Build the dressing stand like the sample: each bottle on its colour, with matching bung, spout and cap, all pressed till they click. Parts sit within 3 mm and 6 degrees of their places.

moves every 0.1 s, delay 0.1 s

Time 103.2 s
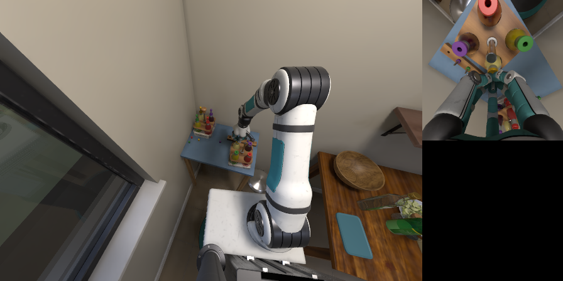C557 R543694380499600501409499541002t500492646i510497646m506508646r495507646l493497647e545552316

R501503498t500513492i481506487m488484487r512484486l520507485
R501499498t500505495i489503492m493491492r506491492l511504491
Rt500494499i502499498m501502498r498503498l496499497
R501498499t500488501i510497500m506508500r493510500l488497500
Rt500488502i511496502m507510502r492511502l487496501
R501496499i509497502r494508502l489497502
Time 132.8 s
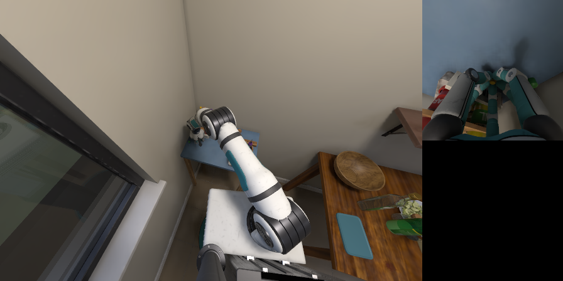C557 R474732405506598518419494558010t500488646i512495646m508511646r492511646l488496646e505598331

R518477493t500512493i483506489m489485488r511485488l517505489
R526472489499499501500t500513493i483507489l517506489
R534467487499499501500t500513492m489485488r511484488
R540465485499498500500
R542465483498498500500
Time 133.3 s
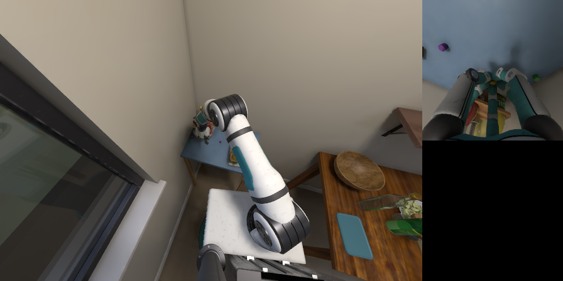C557 R486719400504598518418493556009t500488646i512495645m508511645r493510646l488496645e512583329

R543464483
R544464483498499500500
R543464483498498500500
R543464483498498500500
R543464483498498500500
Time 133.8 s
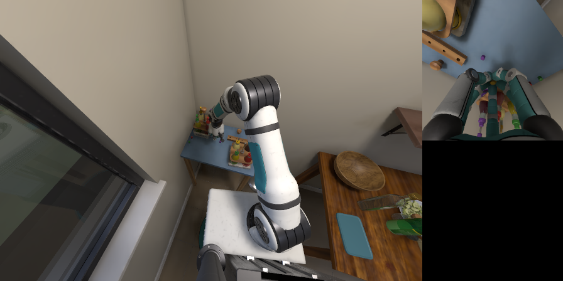C557 R508700391503599515416494554009t500488646i512495645m508511646r493510646l488496645e525562321

R544467483498498500500
R544470484i483508489m489484488l518505489
R543474484498498500500
R541479484
R537488485
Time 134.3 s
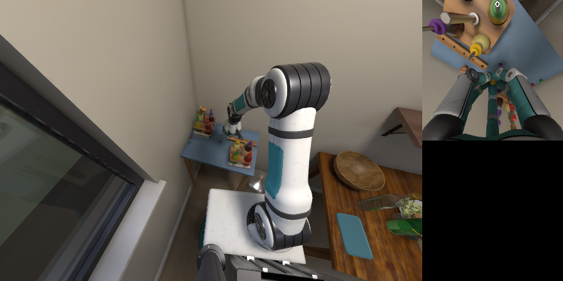C557 R531685383502599513414495551009t500488646i512495645m508510646r493510646l489496645e539547309

R530494488499499499500
R521500492
R513502495499499500500i484509489m489485488r510485488l517505489
R507502496
hold
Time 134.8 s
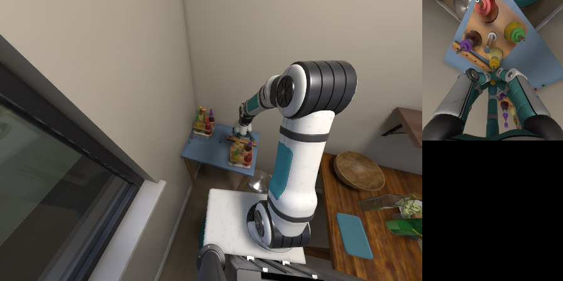C557 R543683379502599511413496550009t500488646i512496645m508511646r492510646l489496645e545544305

hold
hold
R500500499
R500502500500500499500
R500503499
R500504499m489483487r511484488l517506488
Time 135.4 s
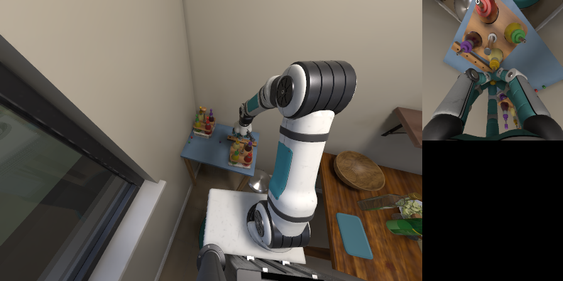C557 R543684379502599511413496549009t500488645i512496645m508511646r492510645l489496645e545544305

R501505499
R501505499
R501505499
R501505499
R501505499
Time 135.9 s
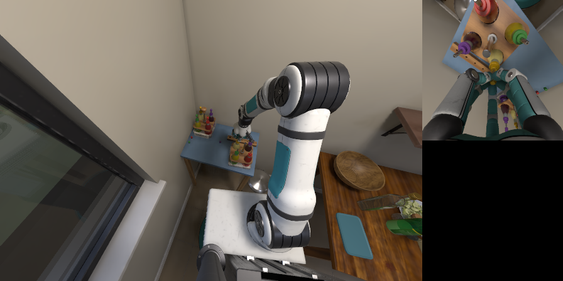C557 R543687379503599511413497550009t500489645i512496645m508511646r492510645l489496645e544546307

R501505498
R501505498
hold
R501504499
hold
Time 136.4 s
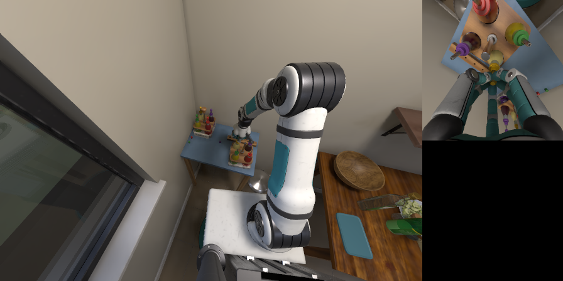C557 R543689379503599512413497550009t500489645i512496645m508511645r492510645l489496645e544547309

hold
R501500498t500508496i489506493m493489492r508489493l511504493
R501498498t500502499i497501499m498497499r502497499l503501499
R501498499t500499500i501500500m500500499r500500499l500500499
Rm500500499r500500499l500500499
R501498498t500500499m500500499r500500499l500500499
R501497498t500499500i501500500m500500499r499500500l499500500
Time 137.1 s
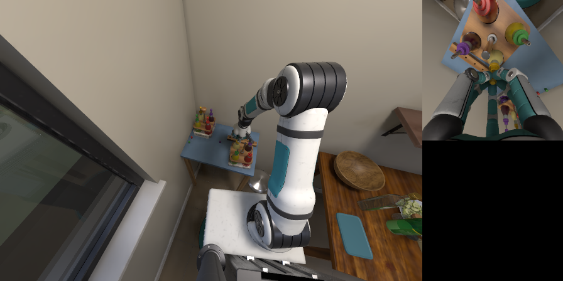C557 R543688379503599511413497549013t500487646i513495646m509512646r491512646l487496645e544546308

R501491499t500497500i503499500m502502500r498503500l497499500
R501485499t500491500i508498500m505507500r495507500l492498500
R498482501t500489501i511497501m507509501r493509501l489497501
R494482505499500501500t500490501i510497501r494508501l490497501
R487486510498500501500m503505501r497505501
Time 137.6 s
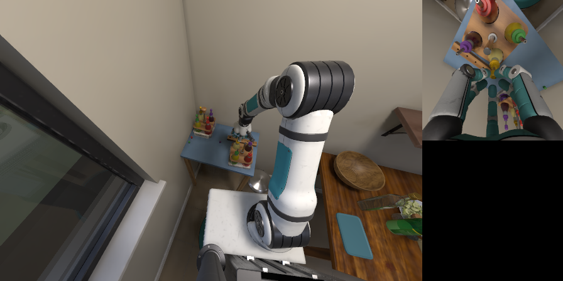C557 R542683379503599511413497549028t500478646i520493646m513518646r487518646l480494645e544544305

R481492516498500500500t500497500
R474504521497500500500
R469515524496500501500
R467526526496500502500
R468533526496500502500
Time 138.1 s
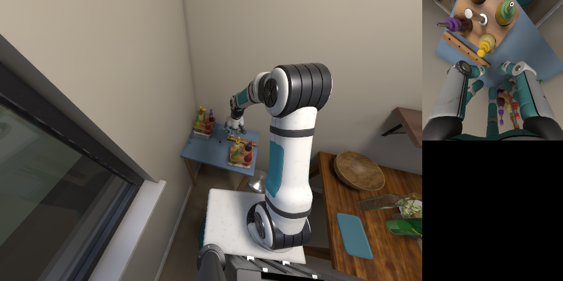C557 R530683389502600506413499550040t500472647i526491647m516523647r484522647l474492646e539549312

R472541522497500501500
R477547517498500501500
R485551512
R492553507500500501500
R497551502
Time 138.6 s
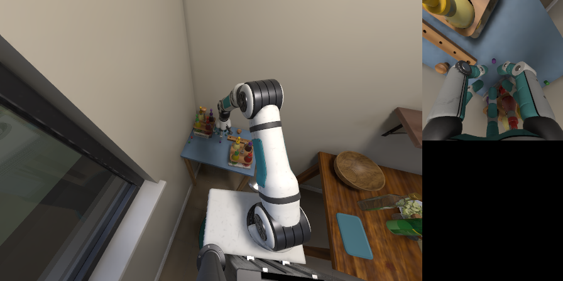C557 R517706399501600500413501550040t500472647i526491647m516523647r484522647l474492646e532570329

R500546500
R501534499
R501522498
R501509499
hold
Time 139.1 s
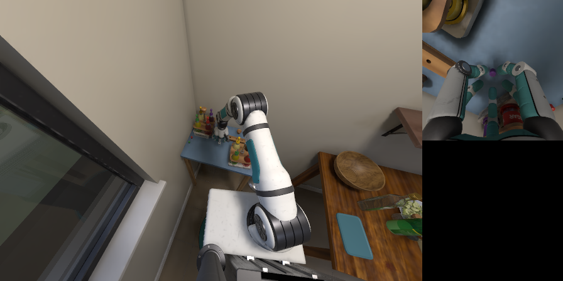C557 R516727400500600500413500550040t500472647i526491647m516523647r484522647l474492646e530586336

hold
hold
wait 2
R501506498t500504500i496501500m498497500r502497500l503501500
R501512498t500507500i493503500m496494500r504494500l506502500
R500512498t500510500i490503500m494492500r506492500l509503500
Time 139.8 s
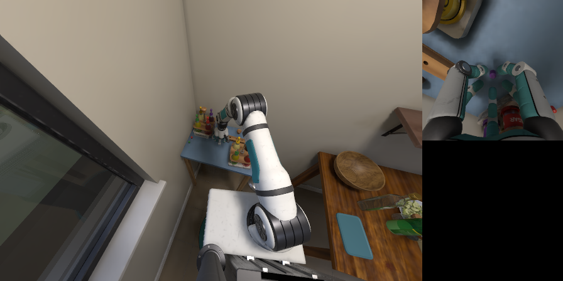C557 R516729400500600500413500550038t500473647i526491647m516522647r484522647l474492646e530587337

R500508499t500510500i489504500m494491500r507491500l510503500
Rt500505500i494502500m497495500r504495500
R501501499t500505500i495502500m497495500r503495500l505501500
Rt500502499i496501498m498497498r502497498l502501499
R501498499t500507496i490503494m494492494r506491494l508503495
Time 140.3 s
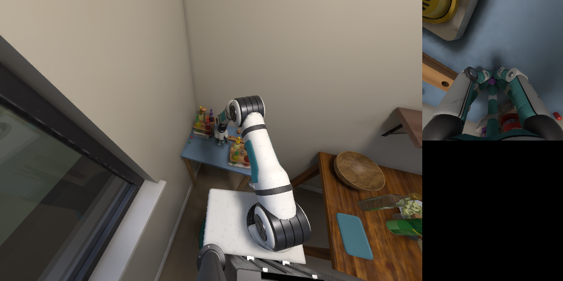C557 R515733400500600500413500550015t500485647i514495647m509513647r491512647l485495647e529590338

R501492499t500510494i484505490m491488491r510487490l514505491
R501484499t500513493i482506488m490486490r511485488l517505489
R502473499t500513493i481506488m489486489r512484488l518505489
R504464499i481506487m489486489
R510457499t500513492
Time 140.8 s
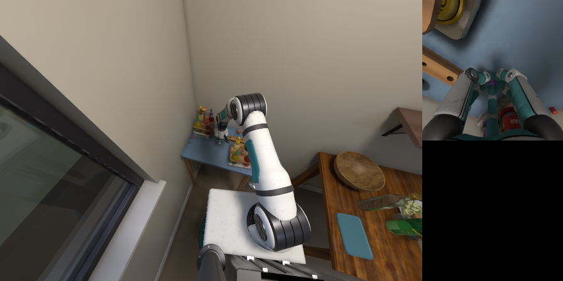C557 R516727400500600500413500550009t500488646i512496646m507509645r492510646l488497645e530585336

R517454499r512485488l517504489
R526453498
R534455495
R539457492
R541460489
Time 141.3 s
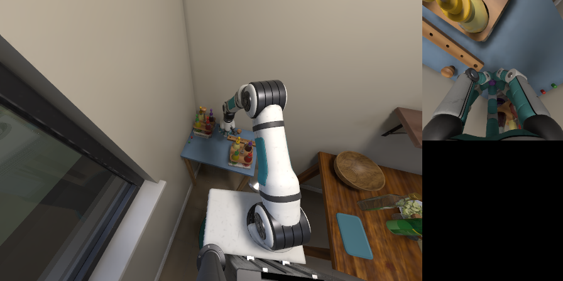C557 R526704399500600500413500550009t500488646i512496646m507509645r492510646l488497645e537568328

R541463485
R539468482
R537475478l518503489
R536482475
R533489472
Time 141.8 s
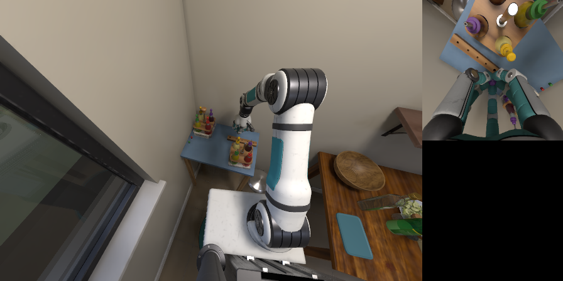C557 R546686391500600501413499550009t500488646i512496646m507509645r492510646l488497645e547553317

R530494470
R524497472
R519500476
R513502483
R508502489
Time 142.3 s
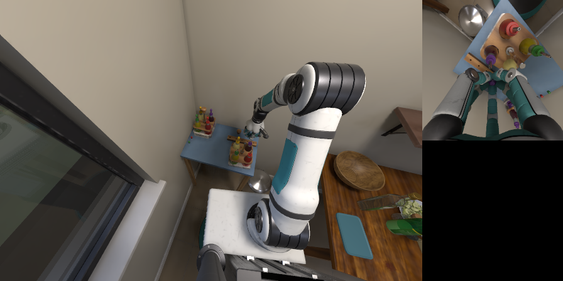C557 R561683378500600500413499550009t500488646i512496646m507509645r492510646l488496645e553546308

hold
R501500497
hold
hold
hold
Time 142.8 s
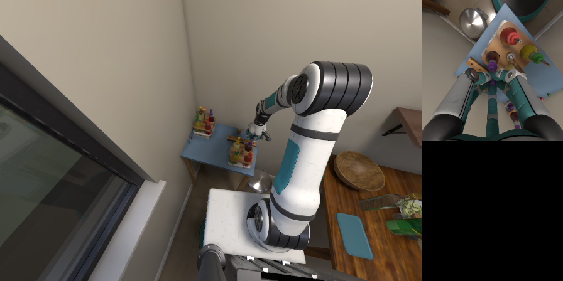C557 R562684375500600500413500550009t500488646i512496646m507509645r492510646l488496645e554546307

R501500500
R501502500
R501504499
R501505499m489487490r513486488l518502489
R501505499
R501504499
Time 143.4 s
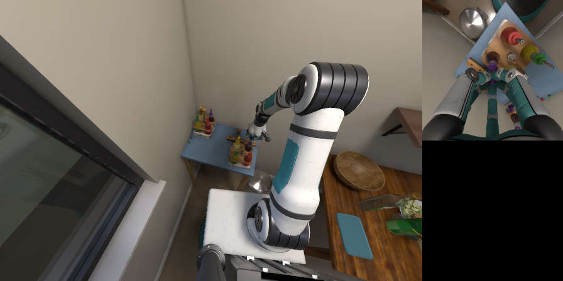C557 R563686375500600500413500550009t500488646i512496646m507510645r492510646l488496645e554547308

R501504498
R501505498
R501506499
R500505499
R500504499
